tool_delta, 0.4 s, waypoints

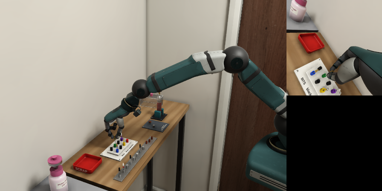R -121 593 982, 0 100 0, -100 0 9, 0, tips 15 37 124, 16 56 125, 6 44 69. Camera 661, 0 39 92, 100 0 0

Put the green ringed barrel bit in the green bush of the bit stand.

R498502509500500501500t500502499i500499500m500500500
